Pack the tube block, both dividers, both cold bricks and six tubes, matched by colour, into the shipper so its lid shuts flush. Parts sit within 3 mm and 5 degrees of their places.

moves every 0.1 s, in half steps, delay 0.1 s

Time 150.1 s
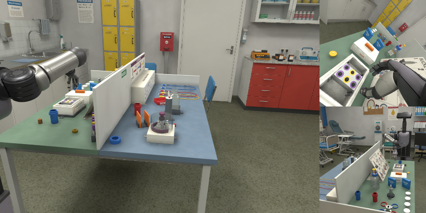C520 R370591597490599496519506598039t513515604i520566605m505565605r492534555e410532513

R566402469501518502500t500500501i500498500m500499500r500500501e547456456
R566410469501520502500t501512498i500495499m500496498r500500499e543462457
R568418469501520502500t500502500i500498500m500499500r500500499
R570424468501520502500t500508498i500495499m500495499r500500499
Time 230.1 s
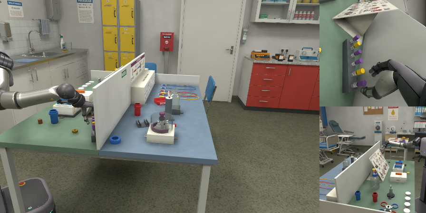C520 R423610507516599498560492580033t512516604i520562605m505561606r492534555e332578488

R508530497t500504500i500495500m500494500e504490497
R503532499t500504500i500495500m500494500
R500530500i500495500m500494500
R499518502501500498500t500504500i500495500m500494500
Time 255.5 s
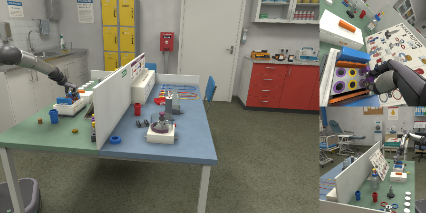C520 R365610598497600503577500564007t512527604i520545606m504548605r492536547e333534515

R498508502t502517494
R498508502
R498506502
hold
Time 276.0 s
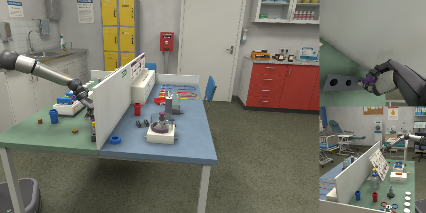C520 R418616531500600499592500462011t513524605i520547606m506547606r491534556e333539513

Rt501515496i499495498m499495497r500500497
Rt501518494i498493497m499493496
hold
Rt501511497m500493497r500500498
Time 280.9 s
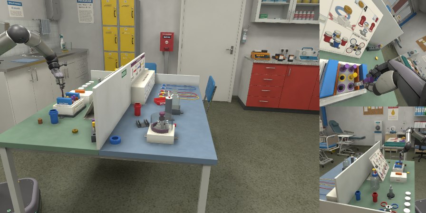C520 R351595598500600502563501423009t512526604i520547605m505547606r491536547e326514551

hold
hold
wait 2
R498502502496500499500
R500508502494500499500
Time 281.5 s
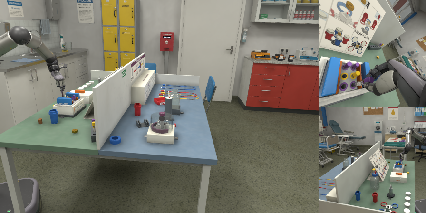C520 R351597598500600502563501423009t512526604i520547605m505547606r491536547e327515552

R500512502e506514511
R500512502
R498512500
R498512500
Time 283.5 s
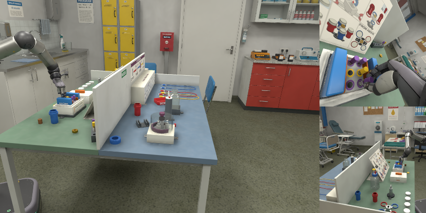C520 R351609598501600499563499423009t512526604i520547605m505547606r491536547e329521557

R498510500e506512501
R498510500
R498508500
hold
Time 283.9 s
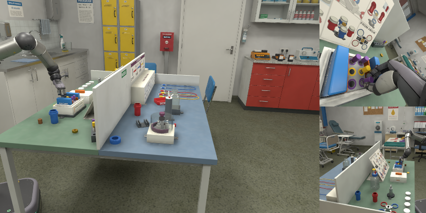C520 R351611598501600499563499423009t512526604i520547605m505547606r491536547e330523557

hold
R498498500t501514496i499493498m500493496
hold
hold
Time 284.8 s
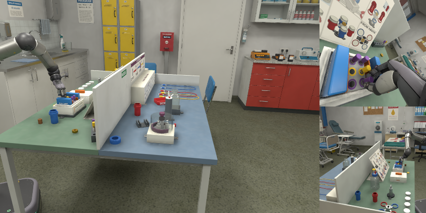C520 R351611598501600499563499423008t512526604i520547606m505547605r491536547e330523557

Rt500499500i500501500m500501500
Rt500498500i500503500m500503500
R498496500t500497500i500504500m500504500
R498494500t500493500i501511500m500510500r500499502
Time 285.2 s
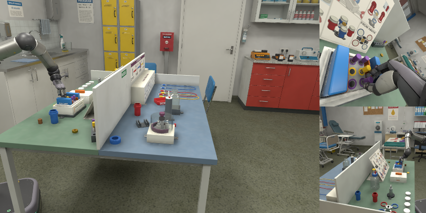C520 R351611598501600499563499423013t512524605i520549606m505549605r491536547e330523557

R498484500t500494500i500509500m500512500r500499504
R498472500t500498500m500512500r500499504
R498460498t500501500m500510500r500499505
R498456498t500502500m500507500r500499504
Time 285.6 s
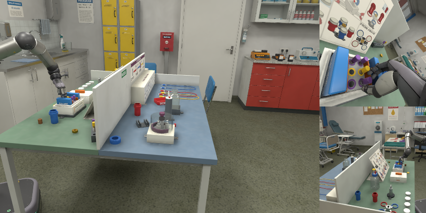C520 R351609599501600499563499423027t512518605i521558606m505557605r491535550e329521557

R498466500m500499500r500499504
Rm500496500
hold
hold
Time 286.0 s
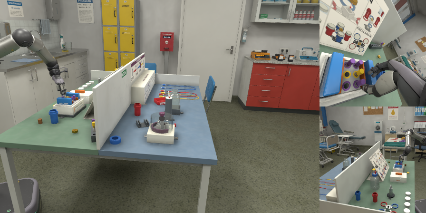C520 R351603598501600499563499423027t512520605i520558606m505560605r491534555e328518555

hold
hold
R505490495t500493500i499507499m500507500
R513480486500498500500
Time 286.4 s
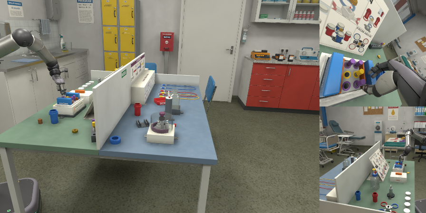C520 R351603598501600499563499423026t512520605i520559606m505559605r491534555e328518555

R525476471500496500500e504490464
R536478459500494500500e506492452
R549482443500492500500e507492440
R559484433500490500500e505492431
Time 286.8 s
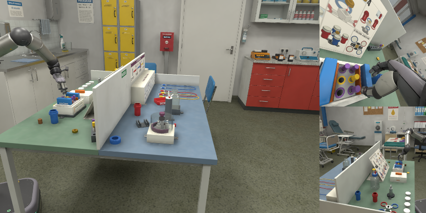C520 R355600594501600499565499424039t512514605i520565605m505565605r491534555e328516550

R570488421500486500500e502496423
R578490412500484500500e502500416
R583494407498482500500e500506414
R586496406498480500500e498510416
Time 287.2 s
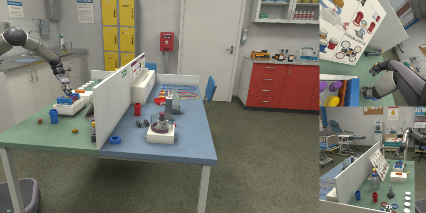C520 R368598579500600500571500430040t512513605i520565605m505566605r491534555e329515533

R583500407500480500500e495514419
R583500407500480498500e494518423
R583502407500478498500e493522429
R583506407500478500500e493526437
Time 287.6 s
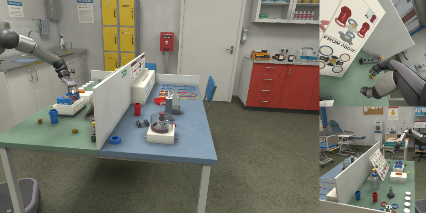C520 R384598563500600500579500439040t512513605i519565605m505566605r491534555e328518519

R583510409500480500500e495530446
R581512411498480500500
R578516412498482498500
R576520414500482498500
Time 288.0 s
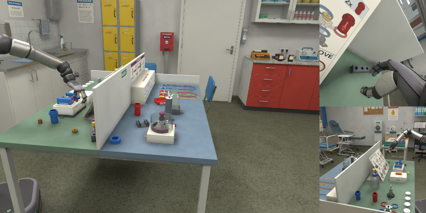C520 R397600549500600500586500448040t512513605i519565605m505566605r491534555e327522513

R575522418500484498500
R570524423500486500500
R564526430500490500500e513544497
R557526436500492498500e515546499
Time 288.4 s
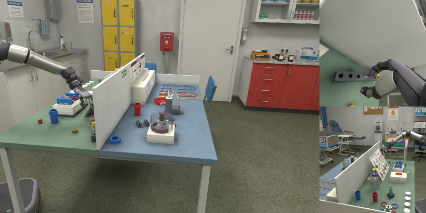C520 R412604532500600500591500458040t512513605i519565605m505566605r491534555e329530509

R546522448
R535518462498496498500
R519510479
hold
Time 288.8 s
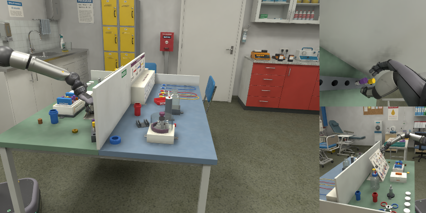C520 R420609523500600500592500461040t512513605i519565605m505566605r491534555e331536510

hold
hold
R498514502t500505500i500496500m500496500
R498530502502500500500t500506500
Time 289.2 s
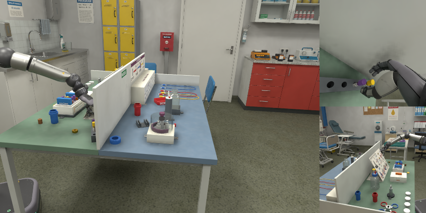C520 R420609523500600500592500461040t512513605i519565605m505566605r491534555e331536510

R498540502i500496500m500496500
R500536502t500505500i500496500m500496500
R498522502t500505500i500496500m500496500
R498510502i500496500m500496500
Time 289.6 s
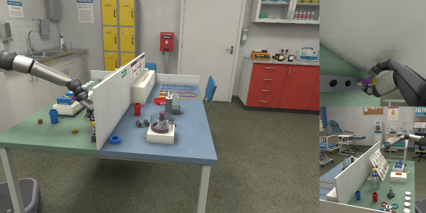C520 R420616523500600500592500461028t512520605i519560605m505560605r491534555e332539512

Rt500505500i500496500m500496500
Rt500504500i500496501m500496501
Rt500504499i500496500m500496500
Rt500505500i500496500m500495500
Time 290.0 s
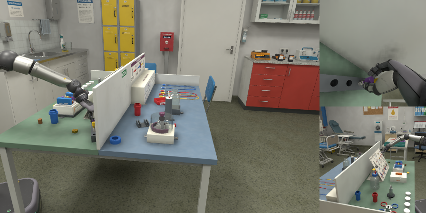C520 R420616523500600501592500461017t513525605i519555606m505555606r491534555e333540512

Ri500494500m500494500
Rt500503500m500495500
Rt500499500i500495500m500500499
Rt500502499i500498499m500498499
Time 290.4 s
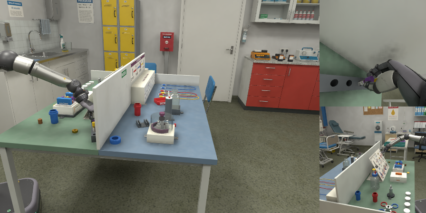C520 R420616523500600500592500461011t513527605i520550606m505551606r491534555e333540512

Rt501509497i500497498m500496498r500500499
Rt501516495i499495498m500493498r500500497
Rt501514496
R498494502
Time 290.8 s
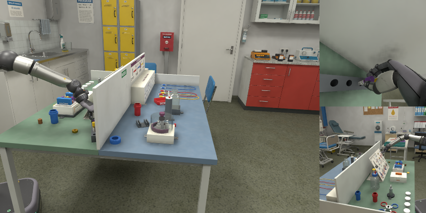C520 R420616523500600500592500461009t513529604i520550605m505551605r491534553e333540512

R498478502i499494498m499493497r500500498
R498460502m499492497r500500498
R498448502t501513496r500500498
R496442501r500500498
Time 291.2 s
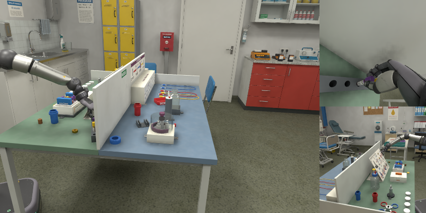C520 R420613523500600501592500461009t513529604i520549605m505551605r492534551e332538511

R489442504i499494498r500500498e486476481
R482440506500502500500t501514495i499493498m500492496r500501498e482472478
R476440509500504500500r500501498e480470477
R470438514t501515495e478466479
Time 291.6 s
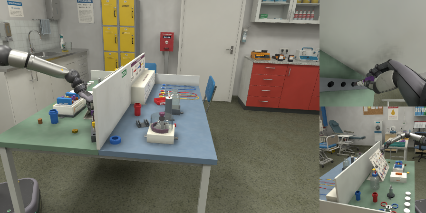C520 R418602524500600501592500460008t513529604i520549605m505550605r491535548e329532508

R465440519498506500500r500501499e479468481
R464444523500506500500t501515494i498493497r500501499
R461448528500506500500t501516494m500492496
R460450534500506500500
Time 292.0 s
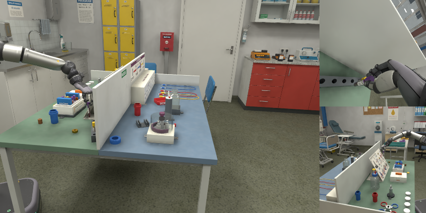C520 R412592527500600501590500457008t513529604i520549605m505550605r491536547e325527504

R457454540500508500500m500491496
R455456546500508500500
R453462549500508502500
R449464555500510502500
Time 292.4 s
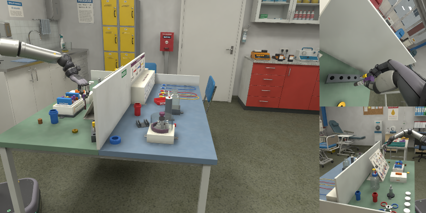C520 R406585533501600501589500454008t513529604i520549605m505550605r491536547e323523504

R447470558500510500500e494476511
R445472564500512500500
R442476569500512500500
R441478573500512500500
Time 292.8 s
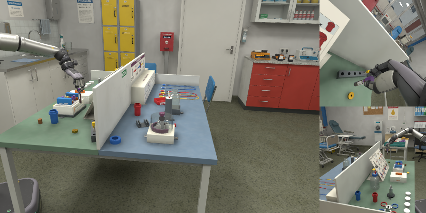C520 R396580545500600500585500447008t513529604i520549605m505550605r491536547e321516507

R438484579500512500500
R437486583500514500500e503474544
R434490586500516500500e506478550
R434494590500516500500
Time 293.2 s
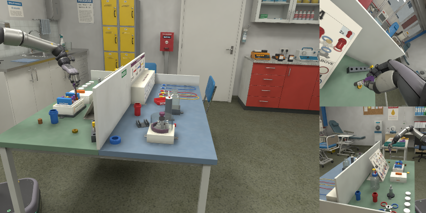C520 R385577559501600500580499440008t513529604i520549605m505550605r491536547e322511515

R430498595500516500500
R427502601500516500500
R425506602500516500500e507484583
R425508601500516500500e507492583
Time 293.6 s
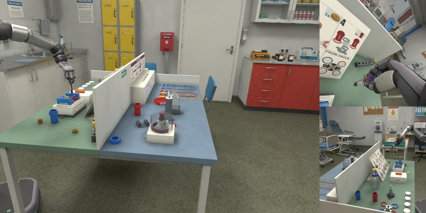C520 R375577574501600500575499434008t513529604i520549605m505550605r491536547e322508525

R431512594502514500500
R436516587502512500500t500516494
R442520578500510500500
R448522571500510500500
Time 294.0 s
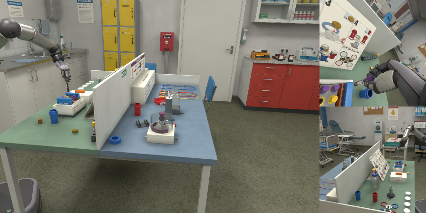C520 R362580591502600500568499427008t513529604i520549605m505550605r491536547e323507543

R454526562500508500500e501514562
R459530557500506500500e502520556
R465534548500506500500e504522550
R469538540
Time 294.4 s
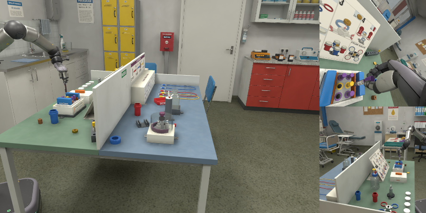C520 R355586601502600500565499424008t513529604i520549605m505550605r491536547e323509553

R475542531502504500500
R480546524
R488544516
R492542510500502500500
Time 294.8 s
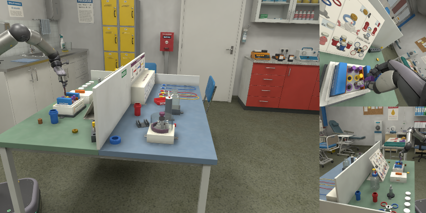C520 R351594606501600501563500423008t513529604i520549605m505550605r491536547e323513560

R495526505
hold
R498502500t500516494m500490495
hold
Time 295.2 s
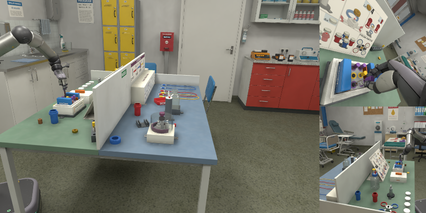C520 R351597607501600500563500422008t513529604i520549605m505550605r491536547e324515562

hold
hold
hold
R498500502498500500500
R500504502
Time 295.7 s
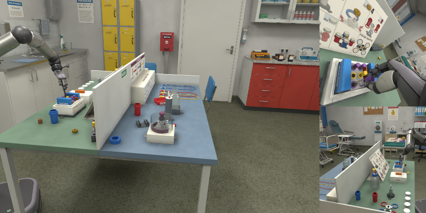C520 R351597607501600500563499422008t513529604i520549605m506550605r491536547e324515562

R500510502496500501500
R500512502e507514506
R500514500
R498514500
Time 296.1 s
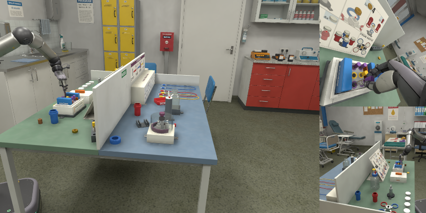C520 R351599607501600498563498422008t513529604i520549605m506550605r491536547e324517563

R498514500
R498514502
R498512502
R498512500
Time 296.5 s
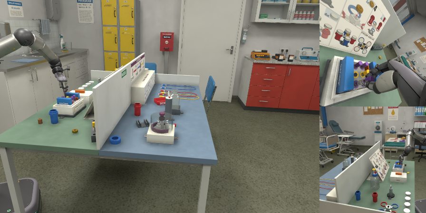C520 R351602607501600498563498422008t513529604i520549605m506550605r491536547e325518564

R498512500
R498512500
R498512502
R498512502i499494498
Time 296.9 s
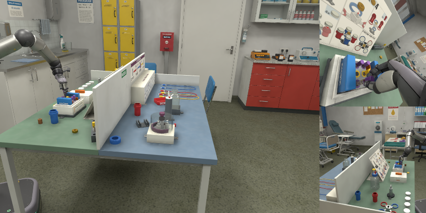C520 R351604607501600498563498422008t513529604i520549605m506550605r491536547e325519564

R498514500
R498514500
R498514500
R498512500
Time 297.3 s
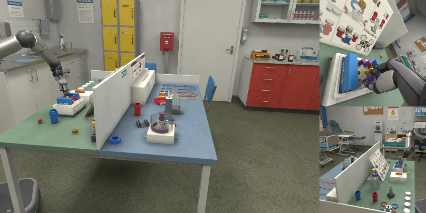C520 R351607607501600499563498422008t513529604i520549605m506550605r491536547e325520565

R498512500m498489494
R498512502
R498512502
R498512502
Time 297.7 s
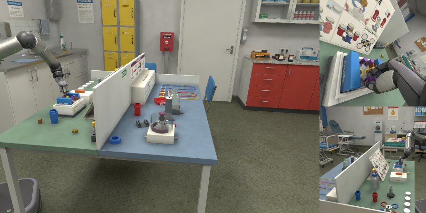C520 R351609607501600498563498422008t513529604i520549605m504550604r491536547e326522566

R498512500
R498510500e506512499
R500508500
R500506500
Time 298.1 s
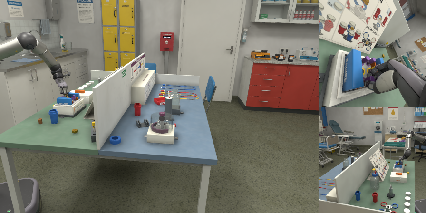C520 R351611607501600498563498422008t513529604i520549605m504550604r491536547e326523566

hold
hold
R498500502t500513495i499495498m501492496
R498498500t500505499i500498500m501497499
Rt500499500i500501500m500501500
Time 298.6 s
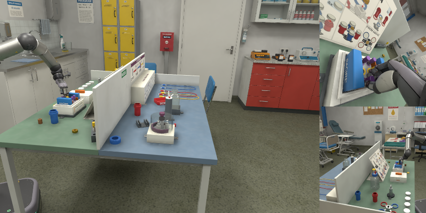C520 R351612607501600499563498422008t513529604i520549605m504550604r491536547e326524566

Rt500498500i500502500m499502500
R498498502t500497500i500504500m499503500
R498494502t500496500i500504500m499504500
R498482502t500494500i500506500m500506500r500499503
